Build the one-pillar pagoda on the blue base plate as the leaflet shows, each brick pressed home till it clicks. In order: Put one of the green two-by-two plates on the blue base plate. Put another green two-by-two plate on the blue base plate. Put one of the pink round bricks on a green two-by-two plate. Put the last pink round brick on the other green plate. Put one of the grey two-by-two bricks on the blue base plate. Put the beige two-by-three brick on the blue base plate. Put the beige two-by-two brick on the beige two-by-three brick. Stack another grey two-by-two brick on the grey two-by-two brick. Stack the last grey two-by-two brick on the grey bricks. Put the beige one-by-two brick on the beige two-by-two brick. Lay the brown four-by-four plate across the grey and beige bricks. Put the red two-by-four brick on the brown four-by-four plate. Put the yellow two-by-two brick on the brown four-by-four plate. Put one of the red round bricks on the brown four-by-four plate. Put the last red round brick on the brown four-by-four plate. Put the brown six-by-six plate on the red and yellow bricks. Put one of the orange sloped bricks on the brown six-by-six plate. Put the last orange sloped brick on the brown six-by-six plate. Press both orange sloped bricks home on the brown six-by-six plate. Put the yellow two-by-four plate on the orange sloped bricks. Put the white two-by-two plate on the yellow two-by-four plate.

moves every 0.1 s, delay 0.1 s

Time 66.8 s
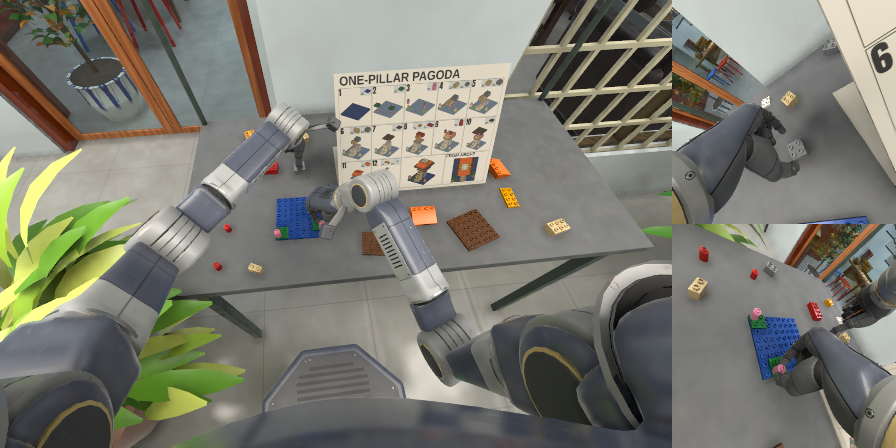C559 R494653339499600500421499561002t515536624i516561625m507545562r490543556l478542551e552631263 L476648390500600500522500402033t515486625i515421626m506456574r490460566l479461559e438600298

hold
hold
R500500499t500507498i501492498 L500507499t500493500i500505500
R500499499t500499500i500499500 L500515499500501500500
Rt500498500i500501500 L500516499i500506500
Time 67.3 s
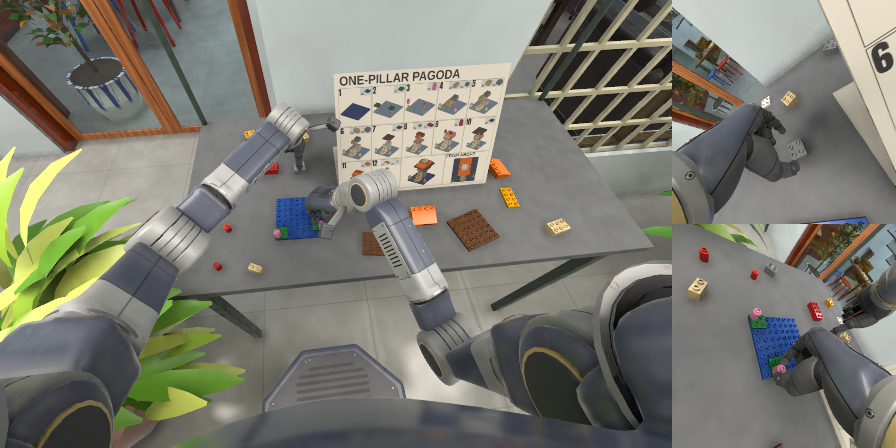C559 R494653339499600499421500561003t515535624i516561625m507545562r490543556l478542551e552631264 L476649390500600500522500402031t515485625i515422626m506456574r490460566l479461559e438600297

R500498499t500498500i500503500 L500512499t500495500i500506500
R500493499t500499500 L500509499t500495500i500506500
R500487499i500501500 L500506498i500507500
R500481499t500497500m500500502r500499502l500499502 Lt500495500i500507500
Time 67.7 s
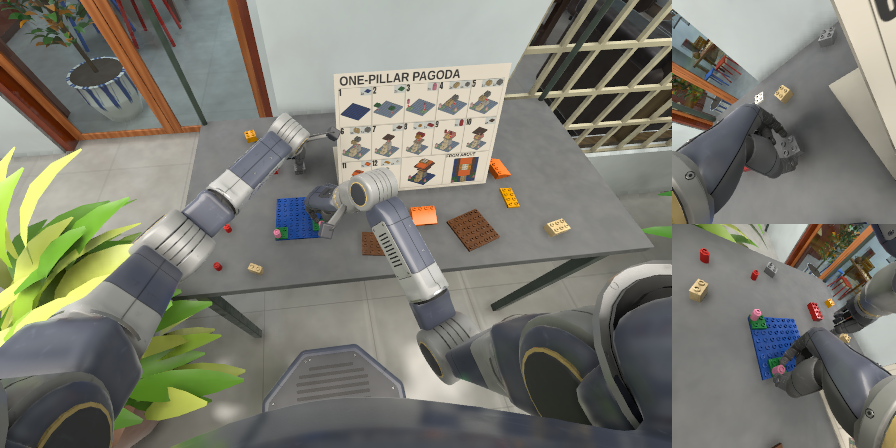C559 R494652339499600499421500561007t515533624i515564625m507545562r490543556l478542551e552631264 L476656390500600500521500402019t515477625i515429626m506457574r490460566l479461559e439601297

R500479499t500496500m500499507r500498506l500499503 L500500499t500495500i500502500
R500481499i499501500m500499505r500499504 Lt500492498i501509498m500500499r500500499l500500499
R501485499m500499507r500497504l501498504 Lt501483495i502517494m500500497r500500497l500500498
R501492499i500501500m500500505r500498504 Lt502477492i504524491l501500497
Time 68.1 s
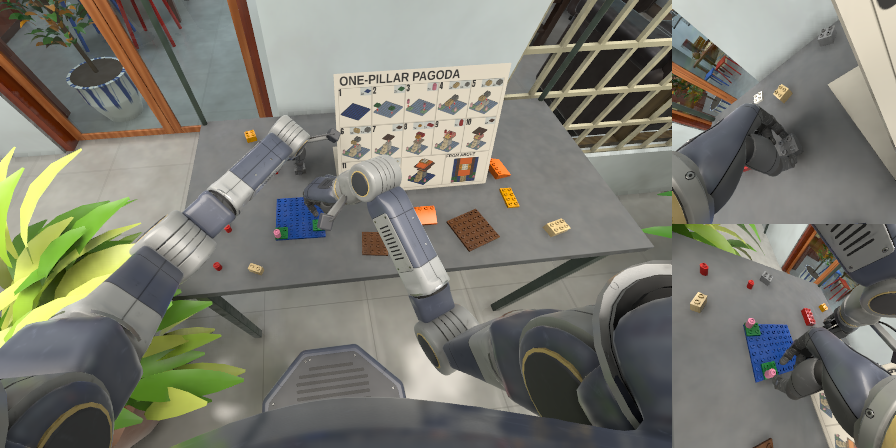C559 R494644339499600499421500561010t515529624i515564625m507544568r490541560l478541554e551630268 L476656390500600500521500402016t515475625i515432626m506457574r490460566l479461559e439602296

R500496500m499500505l501499503 Lm500500497r500500497
Lt502476492m500500497r500500497l501499497
R500500499m500500502r500501502l500500502 Lm500500497r500500497
Rm500500501 Li502523492m500500497r500500497l500500498
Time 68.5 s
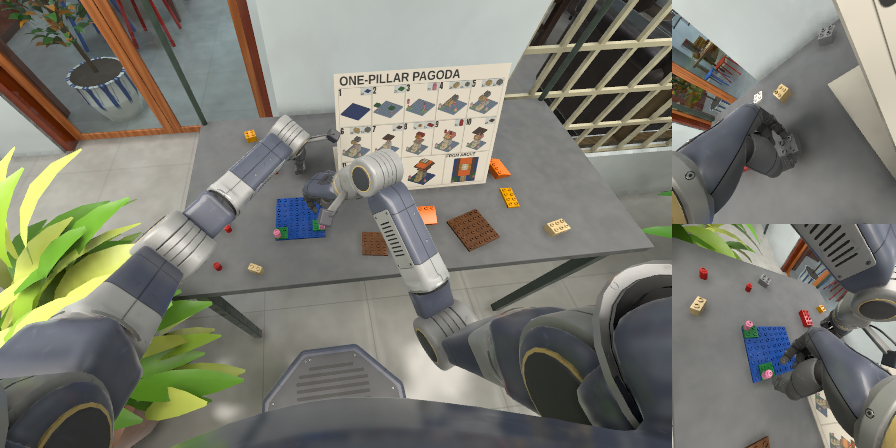C559 R494642339499600499421500561011t515529624i515566625m506544573r490539564l479539558e551630269 L476656390500600500521500402014t515474624i517434625m506456570r490460562l479461556e439602296

Lt503477493m500500497r500500497l500500498
Rl500500501
Lm500500497r500499497l500499498
R502500500t500494500i499505500 L500498499
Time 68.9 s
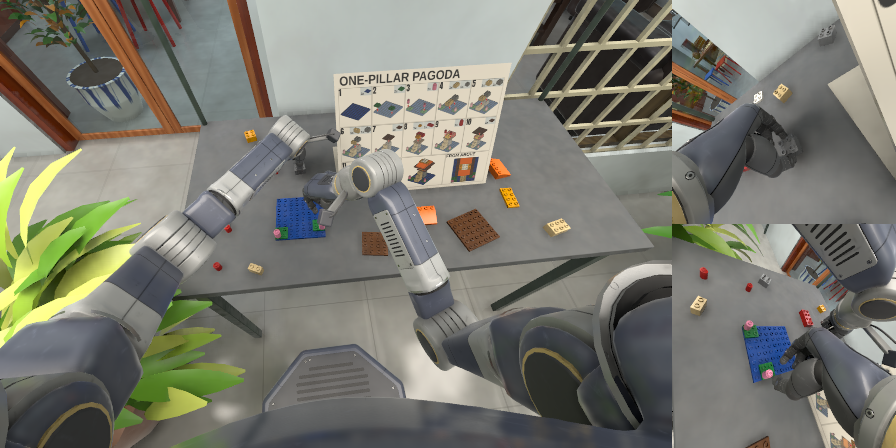C559 R494642339499600499421500561011t515529624i515566625m506543574r490540566l479539559e551630269 L476656390500600500521500402014t515474624i515434625m506456566r491460559l479460553e439602296

R514500504500502500500t500486500i499513500 L500493499
R530501508500503500500t500486500i499513500 L500488498500501500500m500499498r499499499l500499499
R546501513501505500500i500509500 L501484494500506500500
R557502516501506500500 L502483489500513500500
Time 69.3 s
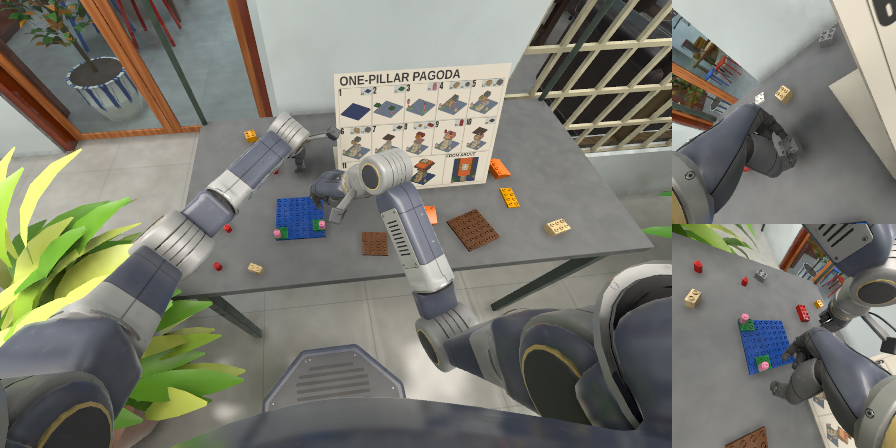C559 R500642341499600499422500563027t515518624i515576625m506544574r490540566l478539560e552630268 L476654390500600500521500402014t515474624i515434625m506456564r490459557l479459552e439601296

R562502517500507500500 L502485483500520500500r500498499
R562502516500507500500 L502488480500525500500
R562502515500507499500 L502490478500528500500e477506488
R562502513500507499500 L502492478500528500500e479503489
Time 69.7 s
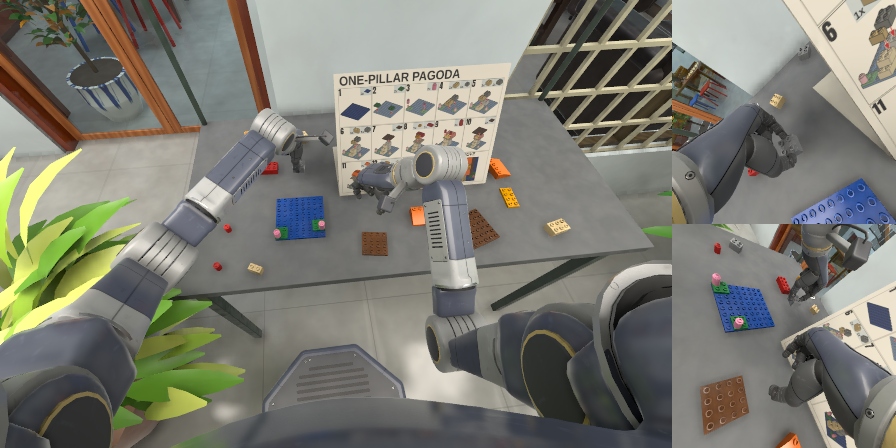C559 R526643348499600500429499570033t515514624i515580625m506544574r490540566l478539560e555630266 L477648383500600500493500400015t515474624i515434625m506455563r490457556l478459551e431605292

R562501510500507499500 L502494478500528500500e483503490
R562501507500507499500 L502495478500528500500e486502491
R562502505500507500500 L501496478500528500500e487500493
R562502503500507500500 L501498478499528500500
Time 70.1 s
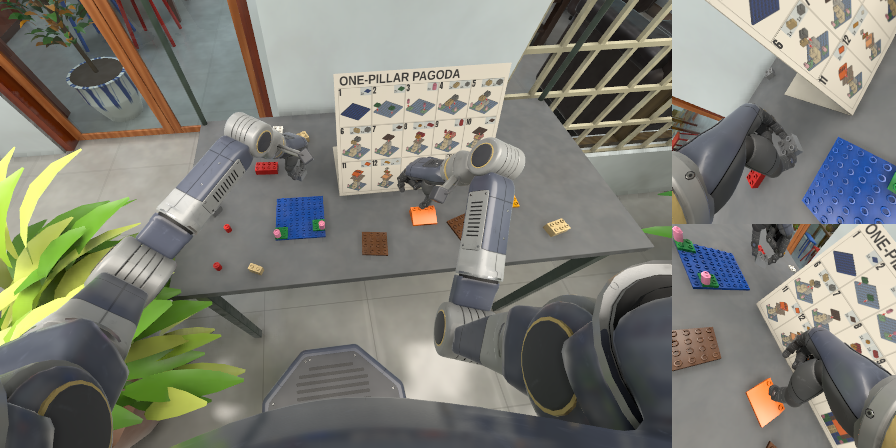C559 R554644353499600500437500577033t515514624i515580625m506544574r490540566l478539560e559629269 L478645374500600501453500412015t515474624i515434625m506455563r490457556l478459551e423606287

R562502500500507499500 L501500478499528500500
R562501498500507499500 L501500479500528500500
R561501495500507499500 L500501479500527500500
R561501492500507500500 L499503478500527500500
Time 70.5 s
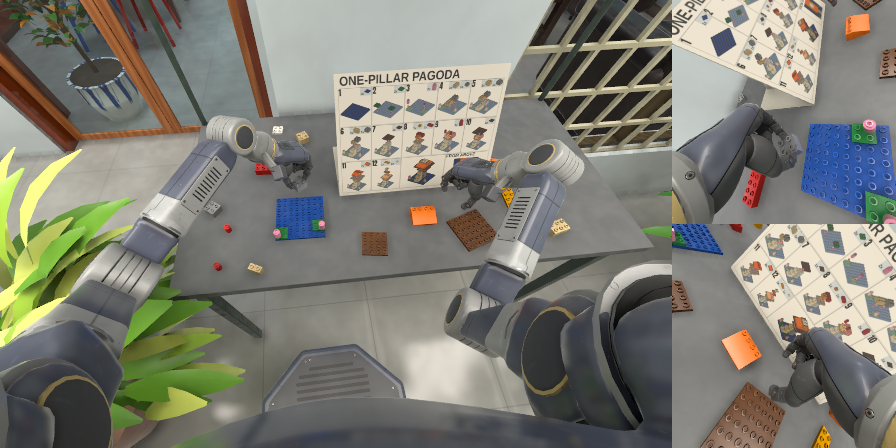C559 R581646354499600500445500584033t515514624i515580625m506544574r490540566l478539560e565627274 L479645365500600500421500439015t515474624i515434625m506455563r490457556l478459551e419607285

R562502489500507500500 L500505478499528500500
R562502488500507499500 L500507479499527500500
R562501486500507499500 L500510483500523500500
R562501484500507499500 L500513487500517500500
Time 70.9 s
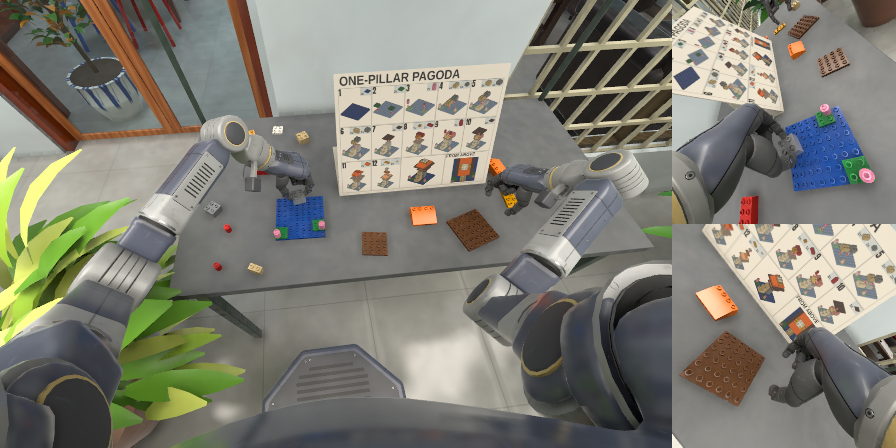C559 R611647349499600500455500589033t515514624i515580625m506544574r490540566l478539560e577622279 L478648355500600500402500480015t515474624i515434625m506455563r490457556l478459551e418606285

R561501482500507499500 L499512492500509500500
R559501482500507499500 L499510497
R549501484500506499500
R536501488500505499500
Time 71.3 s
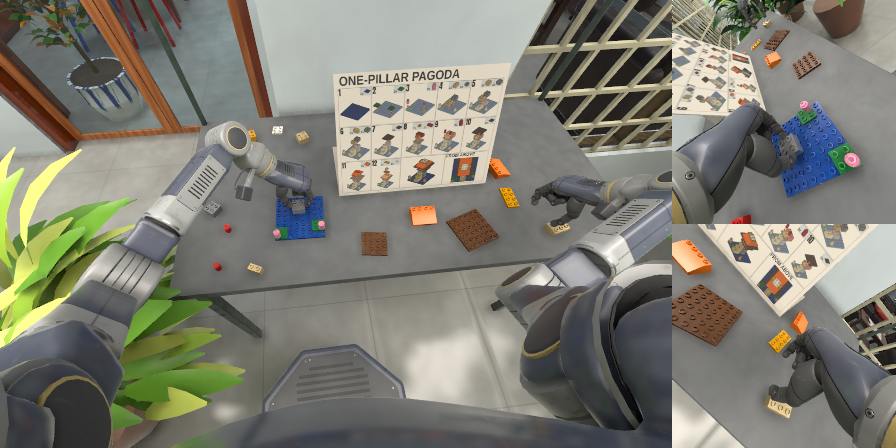C559 R635648343499600500464500593033t515514624i515580625m506544574r490540566l478539560e587616280 L478652353500600500400500491015t515474624i515434625m506455563r490457556l478459551e419607285

R519500493 L499500499
hold
hold
hold
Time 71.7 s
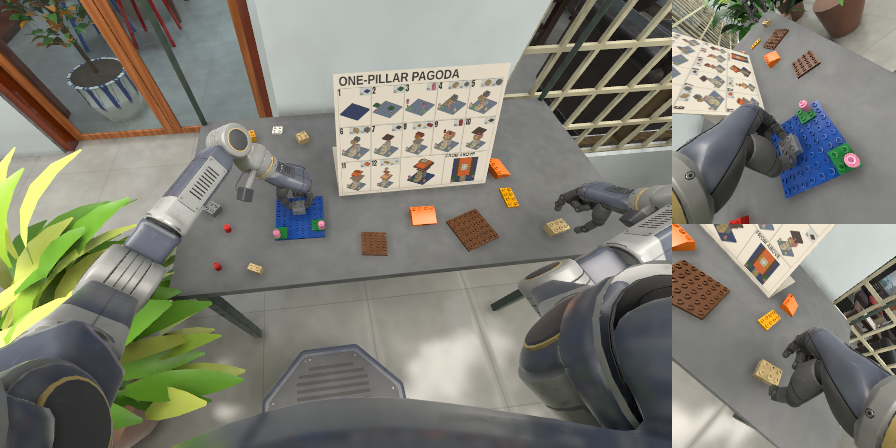C559 R645648339500600500468500595033t515514624i515580625m506544574r490540566l478539560e592613280 L478653353500600500400500491015t515474624i515434625m506455563r490457556l478459551e419607285

hold
R500499499
hold
hold
hold
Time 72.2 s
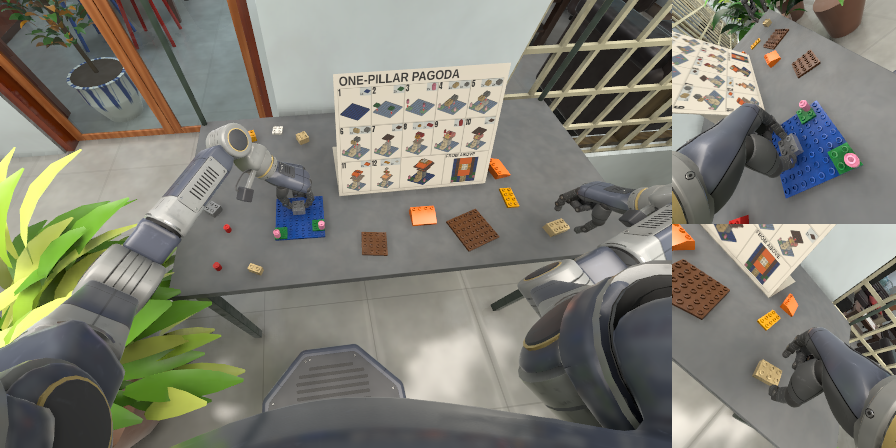C559 R645648339500600500468500595033t515514624i515580625m506544574r490540566l478539560e592613280 L478653353500600500400500491015t515474624i515434625m506455563r490457556l478459551e419607285

hold
hold
R498498499
Lt501476492
R498499499
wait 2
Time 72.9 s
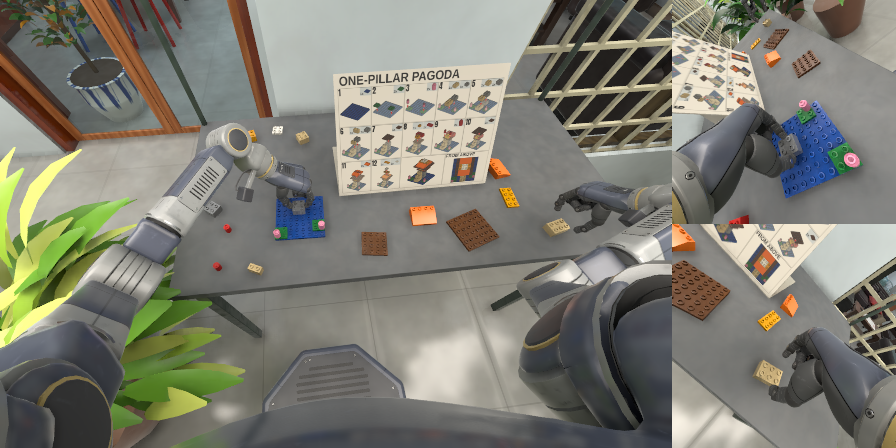C559 R645648339500600500468500595033t515514624i515580625m506544574r490540566l478539560e592613280 L478653353500600500400500491015t514474624i515433625m506455563r490457556l478459551e419607285

L500501499500501500500
L500502498500502500500
L500502498
L500502499
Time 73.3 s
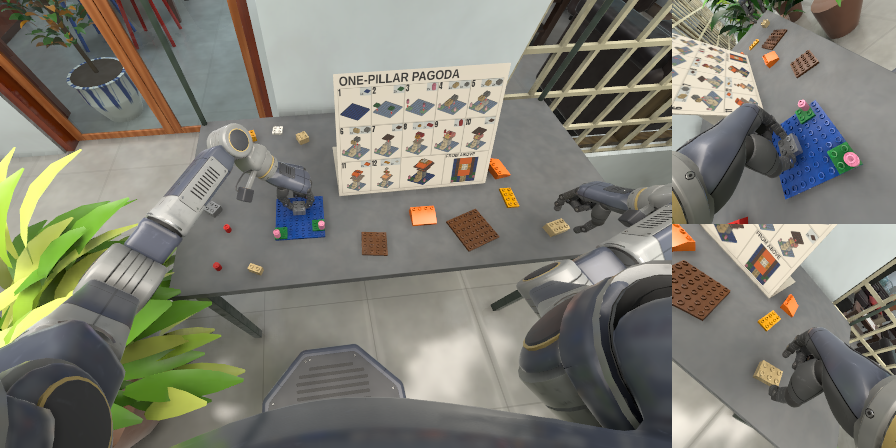C559 R645648339500600500468500595033t515514624i515580625m506544574r490540566l478539560e592613280 L478653352500600500400500493015t514474624i515433625m506455563r490457556l478459551e419607285

L500501499
L500500499
L500501500
L499501500
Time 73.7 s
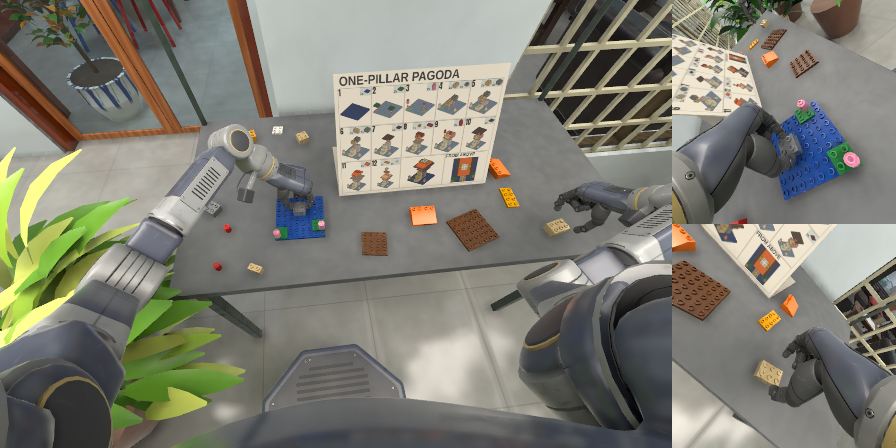C559 R645648340500600500468500595033t515514624i515580625m506544574r490540566l478539560e592613280 L479654352500600500400500493015t514474624i515434625m506455563r490457556l478459551e420607285

L497501499e497497502
R499499500
L498501497
L500501497
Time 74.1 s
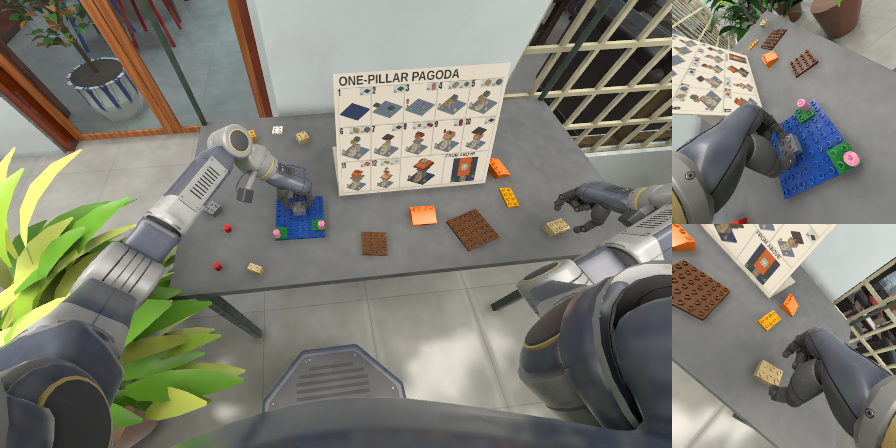C559 R645648340500600500468500595033t515514624i515580625m506544574r490540566l478539560e592613281 L478654353500600500400500493015t514474624i515433625m506455563r490457556l478459551e419606285

L501501498t503477493
L502500500
L500501501
L498501500
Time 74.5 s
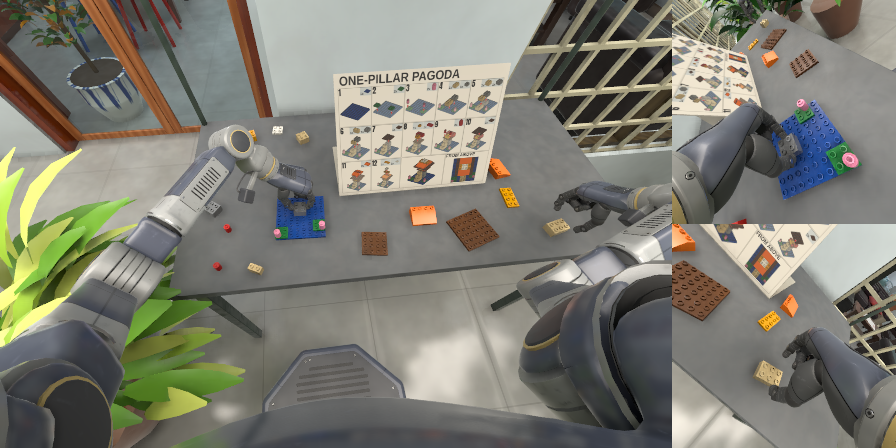C559 R645648340500600500468500595033t515514624i515580625m506544574r490540566l478539560e592613281 L479654353500600500400500493015t515474624i515433625m506455563r490457556l478459551e419606285

L497503499
L497506498
L497508498
L497510497
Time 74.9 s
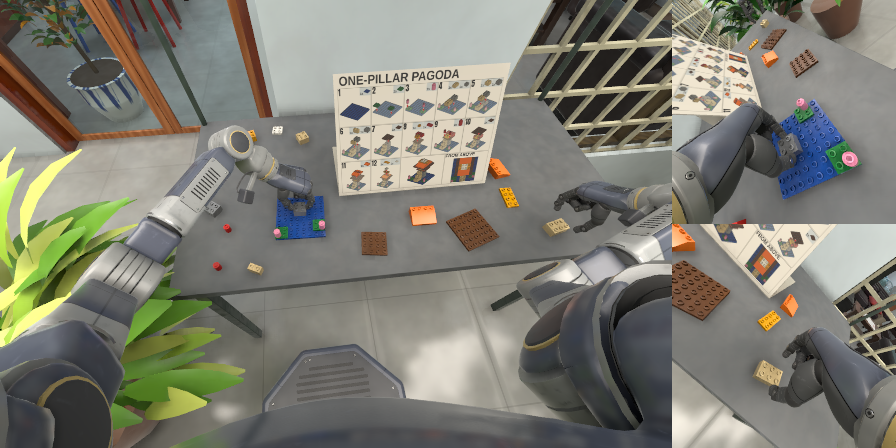C559 R645648340500600500468500595033t515514624i515580625m506544574r490540566l478539560e592613281 L479655353500600500400500493015t515474624i515433625m506455563r490457556l478459551e419607285

L497509498
hold
L497507498
L497505498
L498503499
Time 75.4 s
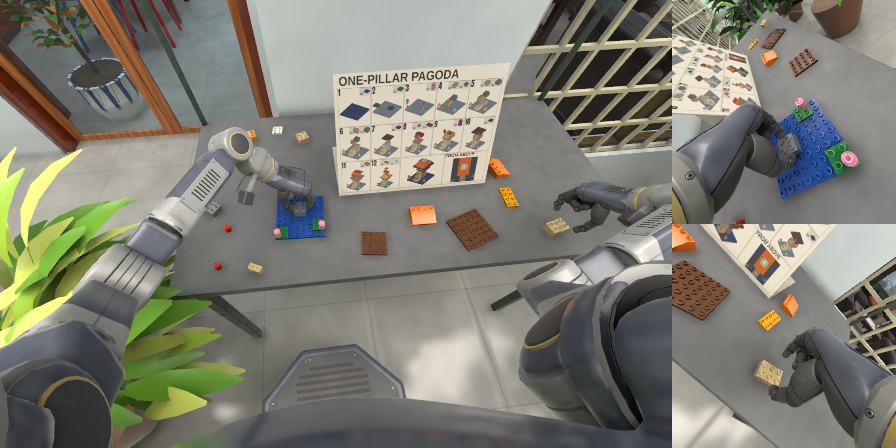C559 R645648340500600500468500595033t515514624i515580625m506544574r490540566l478539560e592613281 L479655353500600501400500493014t514473624i515433625m506455563r490457556l478459551e419607285

L498501499
hold
hold
hold
R499507498501499500500t500506500i500495500 Lt501488497i502512497
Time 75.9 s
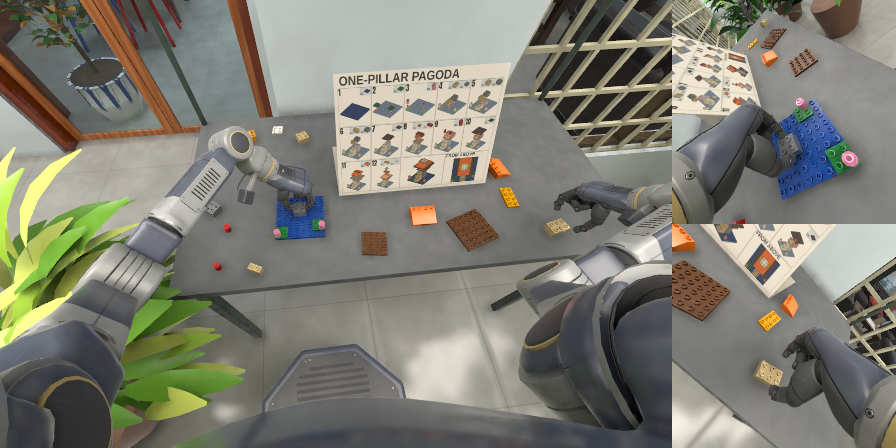C559 R645648340500600500468500595033t515514624i515580625m506544574r490540566l478539560e592613281 L479655353500600500400500493015t515474624i515433625m506455563r490457556l478459551e419607285

R498514498501498500500 L499500499t501500500i500501500
R498516498500498500500i500495500 Lt500502500i500499500
R499513498t500504500i500495500 L499499499t500503500i500498500
R500509498i500495500 L498494498t500503500i500497500
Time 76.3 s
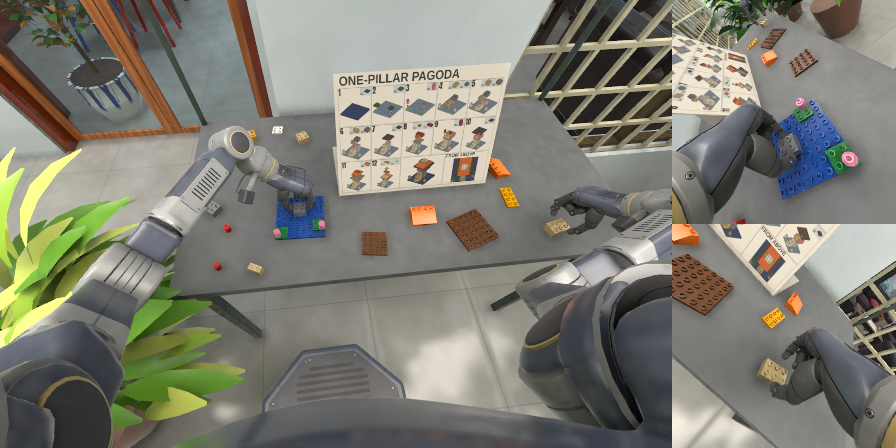C559 R644653339500600500466500594025t515519624i515575625m506544574r490540566l478539560e591614280 L479655353500600500400500493017t515476624i515432626m506455563r490457556l478459551e419607285

R499505499t500503500i500495500 L498487498t500504500i500496500m500501503r500501502l500501501
Rt500503500i500495500 L499481499t500503500m500501506r500503503l501503503
R499500499t500503500i500495500 L500479500r500502506l500502505
Rt500503500i500495500 L500480499m500500506r500501504l500501503
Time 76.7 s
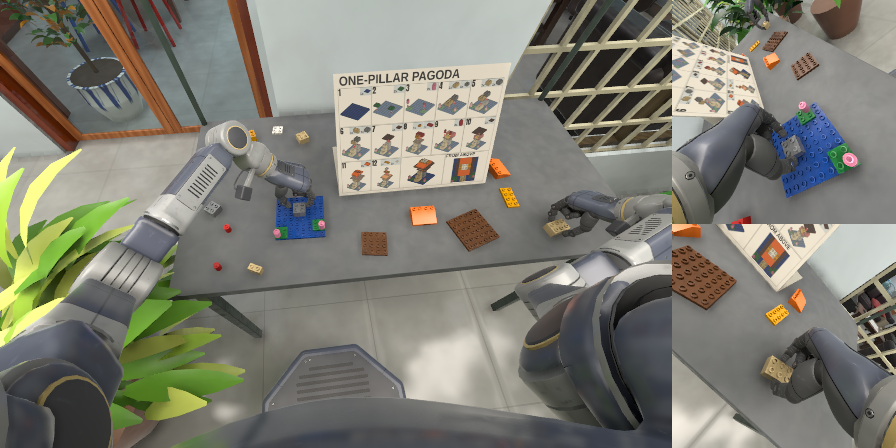C559 R644656339500600500466500594018t515523624i515569625m506543574r490540566l478539560e591614279 L478649352500600500400500493023t515480624i514427626m506456567r490459558l479461553e418605286

Rt500504500i500499500 L499485499m500500506l500500502
Rt501508499i501491498m500500499r500500499l500500499 L499492499r500500502l501500502
Rt501517496i502482495m500500497r500500497l501500497 L499497499
Rt502524492i504475490 Lm500500501r500500502
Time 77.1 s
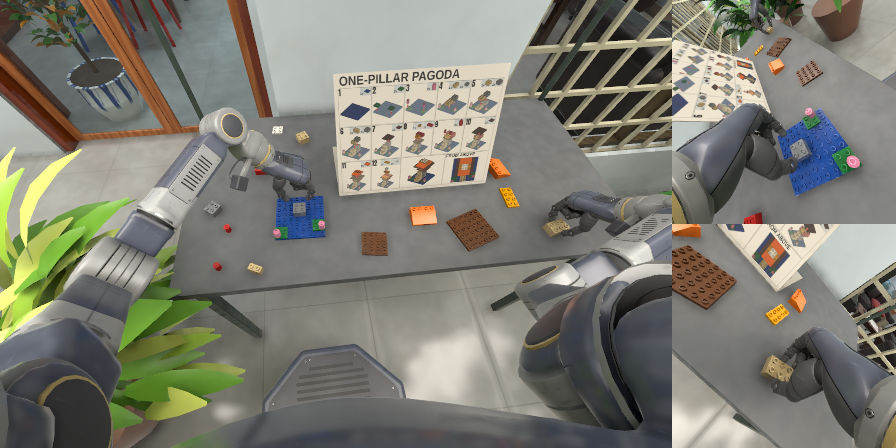C559 R645656339500600500466500594016t515525624i515568626m506543574r490540566l478539560e591614279 L478644352500600500400500493023t514480624i515427626m506457573r490460562l478461556e418604287

Ri504476491m500500497r500500497l501501497 Lr500500502l500500502
Rt502526492i504475491m500500497r500500497l501501497 Lr500500502
Rm500500497 Lr500500502
Rm500500497r500500497l500500498 Ll500500501
